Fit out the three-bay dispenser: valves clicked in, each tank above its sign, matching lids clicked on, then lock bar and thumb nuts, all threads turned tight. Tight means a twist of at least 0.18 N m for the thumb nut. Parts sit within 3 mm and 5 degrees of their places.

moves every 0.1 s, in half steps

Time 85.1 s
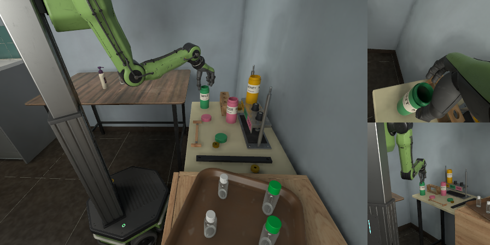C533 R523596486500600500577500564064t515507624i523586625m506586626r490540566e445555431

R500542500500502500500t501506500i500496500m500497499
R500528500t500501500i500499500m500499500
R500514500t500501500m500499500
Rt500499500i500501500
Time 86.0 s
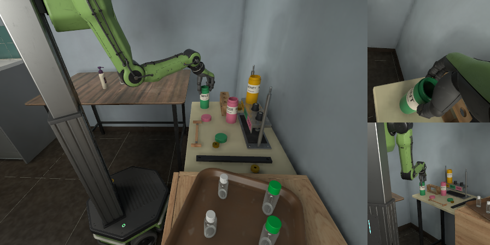C533 R523602486500600500578500563051t515514624i523579625m506580625r490540566e444555431

Rt500504500i500495500m500495500
Rt500499500i500495500m500495500
Rt500501500i501500500m500499500
Rt500508499i500498500m500498499r500500499
Rt501516498i500496500m500496499r500500497
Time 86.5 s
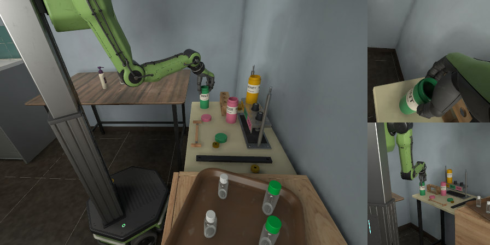C533 R523601486500600500578500563048t515514624i524577625m506576625r490540565e444555431

Rt501519497i499493499m500493498
Ri499492499m500492498r500500497
Rt501517497i499489498m500490497r500500497
hold
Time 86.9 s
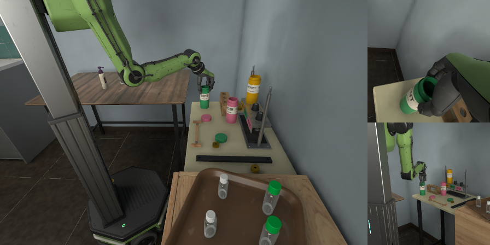C533 R523601486500600500578500563045t515517624i524577625m506576625r490541562e444555431

Rm500490498r500500497
Rt501518497
R500498500i499491499m500491498r500501497
R499484496500502500500
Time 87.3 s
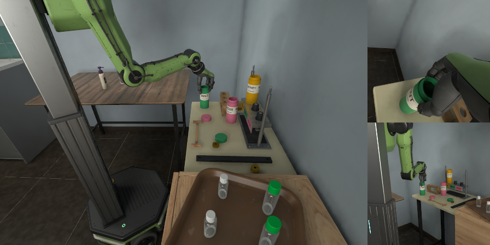C533 R523601486500600500578500563045t515516624i524576625m506576625r490541558e444555431

R502466488500504500500
R506444466500510500500r500501499
R511428445500516500500
R518420430500522500500
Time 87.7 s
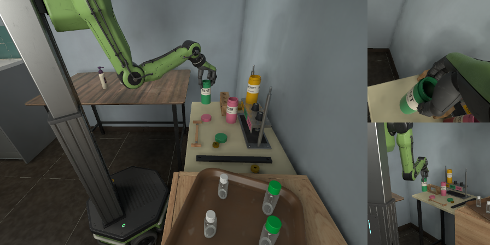C533 R525589478500600500583500556045t515516624i524576625m506576625r490542557e445556427

R523422426500528500500
R532428424500532500500
R538436426500534500500
R542444427499536502500
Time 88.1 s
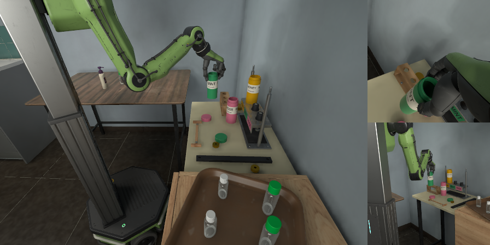C533 R531574462500600501593500536045t515516624i524576625m506576625r490542556e452555417

R543450430499536502500
R546458433500536500500
R551464436500536500500
R555470438500536500500
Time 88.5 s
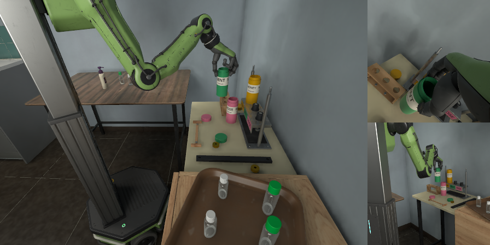C533 R541566449499600501600501510045t515516624i524576625m506576625r490542556e462551408

R559476439500534500500
R566484437500534500500
R575490435500534500500t502518497i498490498r500501499
R583498436500532500500
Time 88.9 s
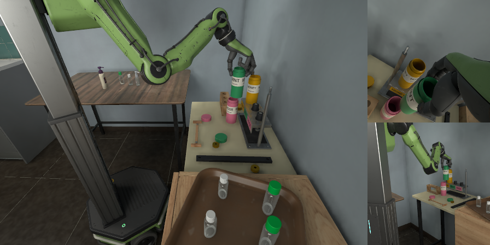C533 R556563436499600502599501485045t515516624i523576625m506576625r490543556e473545402

R587506437501528498500
R579514447501522498500
R567518460500514500500
R539512476
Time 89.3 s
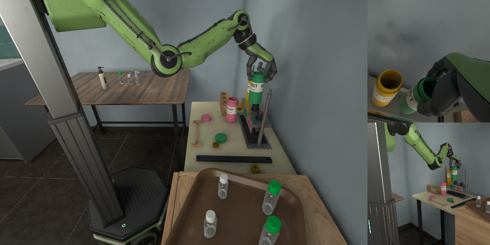C533 R571567426499600502596501471045t516516624i523576625m506576625r490543556e483538401

hold
hold
R498498499501500498500
hold
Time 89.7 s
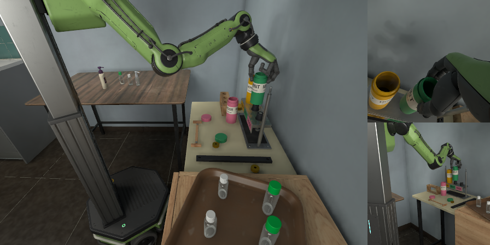C533 R572567426500600502596500471045t516516624i523576625m506575625r490543556e483538401

hold
R500510500498496499500t501523495i499488498m500489497r500500501
R498522499498494499500t503537489i499481496m499483495
R497530501t504546483i498476494m499478492
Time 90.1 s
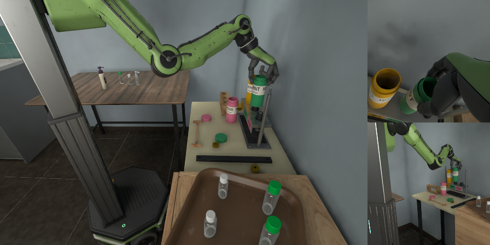C533 R572570425500600501596500473044t516517624i524576625m506575625r490543556e483538400

R498530499500496500500
R500528500t504546482i497475493m500477492
R498528499500496500500r500500499
R499532497
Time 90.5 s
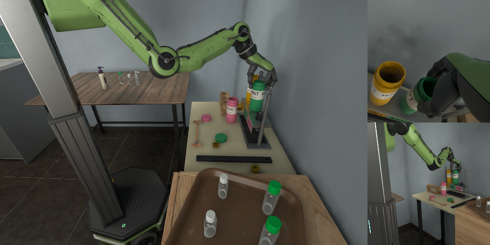C533 R572575426501600501597499475043t516518624i523576625m505575625r490543556e481540401

R499534496
R499532497499498502500
R497540497
R497540495499498504500
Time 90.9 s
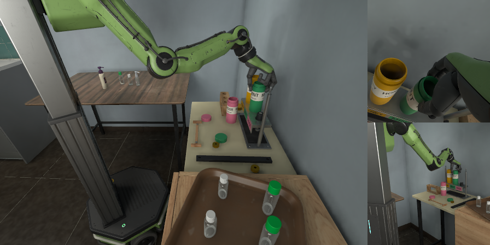C533 R572577425502600501597498477042t515518624i523576625m505574625r490543556e481540401

hold
hold
hold
R498522499t502525494i499487498m500489497
R500518500t500499500i500499500m500499500
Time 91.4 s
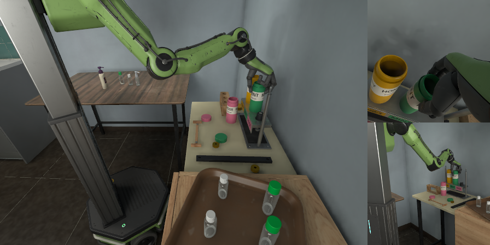C533 R572578425502600501597498477042t514518624i523576625m505573624r490543556e480540400

R500514500501502504500t500498500i500501500m500501500
R500508500t500498500i500503500m500503500
R500494500t501497500i500503500m500504500
R499488502500502500500t501492499i500508500m500508500r500499502
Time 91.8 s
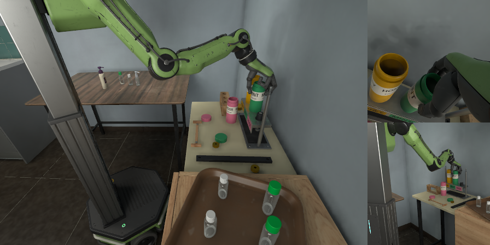C533 R572579425500600501597500476048t514514624i524579625m505576624r490543556e480540400

R500490500t501490500i500510501m501511501r500499505
Rt501494500i500506500m501508501r500499506
Ri500501500r500499505
Rt500501500m501501500r500499505
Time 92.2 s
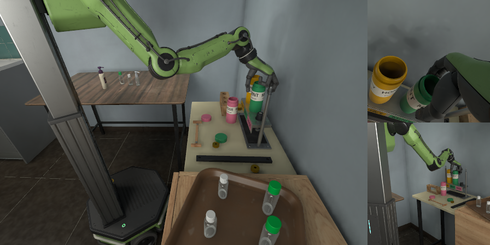C533 R572578425500600501597500475066t515506624i524587625m506586625r490542562e481540401

R498496499r500498504
R498476499500502500500r500499503
R500456500500504500500
R499444502500506500500
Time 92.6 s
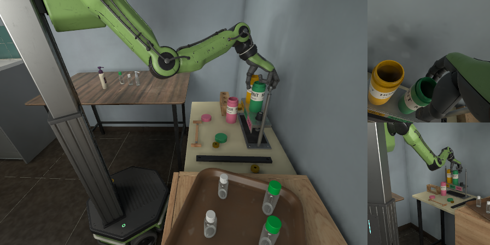C533 R572573425500600501597500474065t515507624i524586625m506586625r490540566e482539400

R492448504
R472458508
R452466514500498500500
R431466520500494500500
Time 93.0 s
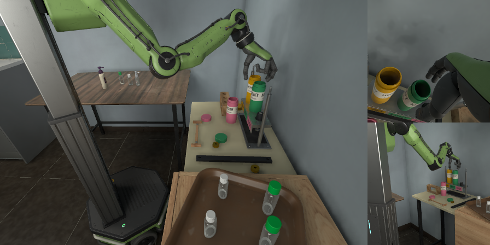C533 R566564427501600501596500473065t515507624i524586625m506586625r490540566e481540399

R421464526499492502500
R423466524499490502500
R439474521499492502500
R465486512
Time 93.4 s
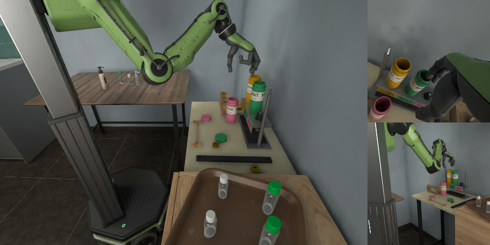C533 R551557431501600500598499478065t515507624i524586625m506586625r490540566e475544397

hold
R499500502
hold
hold
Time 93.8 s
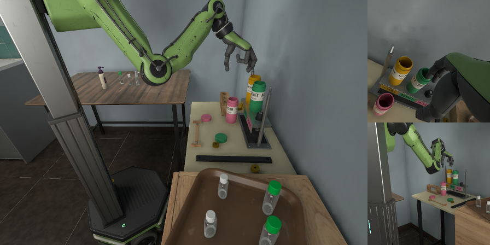C533 R550557431500600500598500479065t515507624i524586625m506586625r490540566e474544397

hold
B500500498
B500500494
B500500487
B500500479
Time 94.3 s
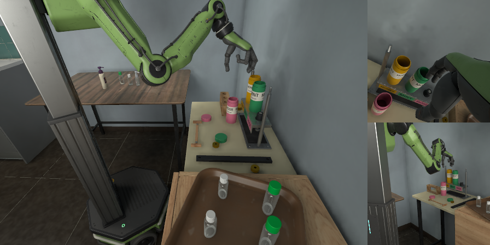C533 R550557429500600500597500477065t515507624i524586625m506586625r490540566e474544396

B500500472
B500500466
B500500459
R501500498 B500500453
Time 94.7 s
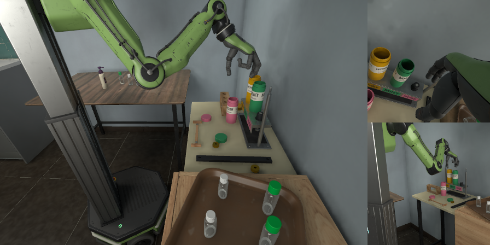C533 R548557414500600500595500468065t515507624i524586625m506586625r490540566e469544389

B500500448
B500500442
B500500437
R498498499 B500500432
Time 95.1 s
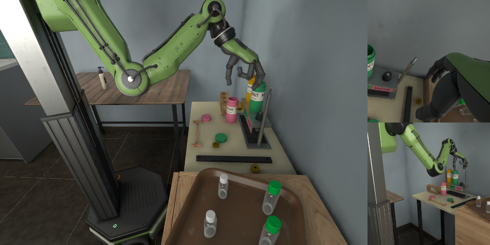C533 R542557388500600500588500453065t515507624i524586625m506586625r490540566e460544377

B500500428
B500500423
B500500421
B500500418
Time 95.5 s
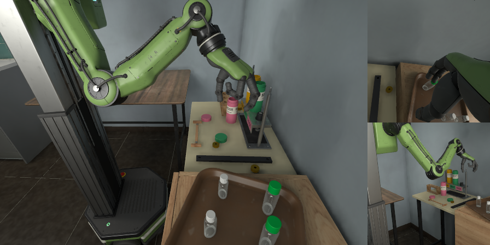C533 R527556357500600500575500434065t515507624i524586625m506586625r490540566e444544363

R498500499 B500500416
B500500414
B500500412
B500500411
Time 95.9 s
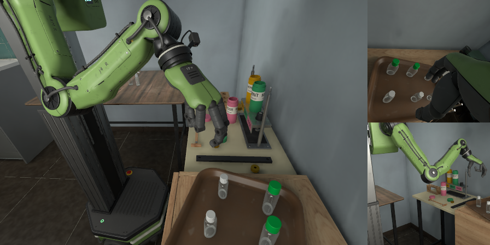C533 R502557326500600500557500418065t515507624i524586625m506586625r490540566e423544353

B500500412
B500500413
B500500414
B500500415
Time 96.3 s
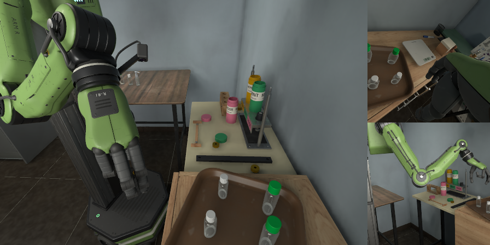C533 R470557302500600500534500406065t515507624i524586625m506586625r490540566e401544348

B500500418
B500500421
R500500500 B500500424
B500500428
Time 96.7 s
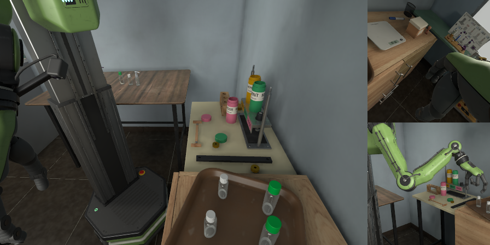C533 R436557288500600500512500401065t515507624i524586625m506586625r490540566e379544349

B500500432
B500500438
B500500443
B500500448
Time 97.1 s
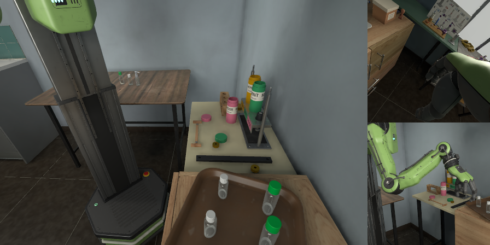C533 R407557283500600500493500400065t515507624i524586625m506586625r490540566e363544353

B500500454
R502498501 B500500460
B500500467
B500500474
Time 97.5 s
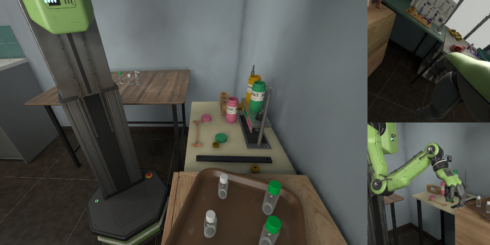C533 R388556282500600500481500402065t515507624i524586625m506586625r490540566e353544357

B500500481
B500500488
R503500499 B501500494
B508500499
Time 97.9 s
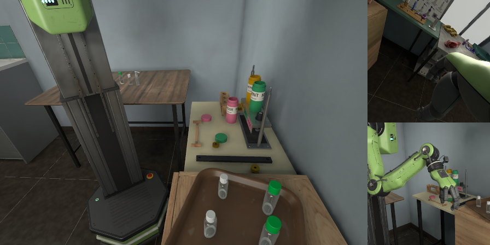C533 R382556282500600500477500403065t515507624i524586625m506586625r490540566e349544358

B522500501
B539500501
R505506491 B550500501
B553500501
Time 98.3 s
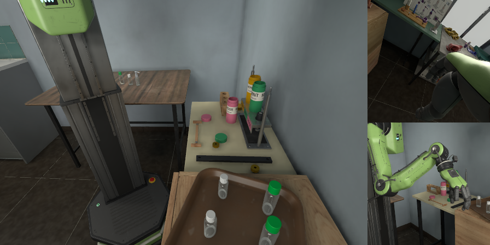C533 R389556271500600500477500403065t515507624i524586625m506586625r490540566e356544346

B548500501
B537500500
B520500500
B506500502
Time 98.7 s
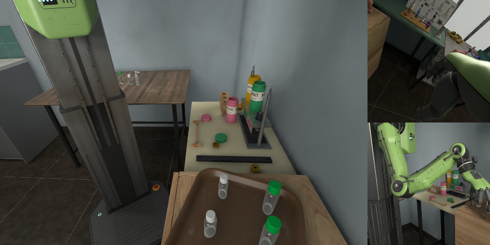C533 R398557255500600501477501403065t515507624i524586625m506586625r490540566e364544332

B499500507
B498500515
B499500524
R505502497 B500500533
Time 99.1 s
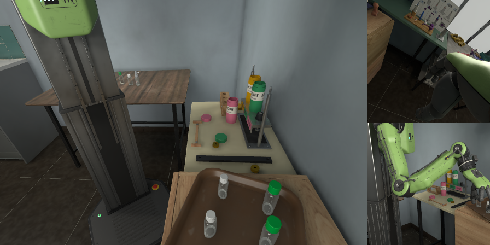C533 R403556257500600500481500402065t515507624i524586625m506586625r490540566e367544331

R505502497500498500500 B501500540
B500500547
B500500553
R499498502 B500500559
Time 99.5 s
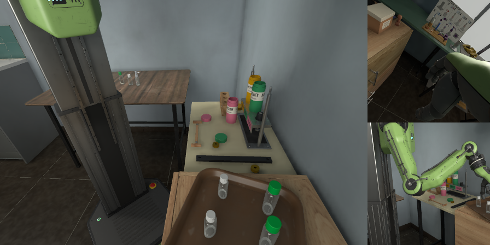C533 R424557257500600500495500400065t515507624i524586625m506586625r490540566e378544327

R502498501 B500500564
B500500570
B500500574
B500500578
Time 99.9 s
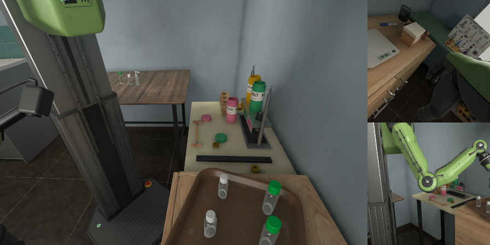C533 R455556263500600500515500401065t515507624i524586625m506586625r490540566e396544323

B500500581
B500500584
B500500586
B500500587
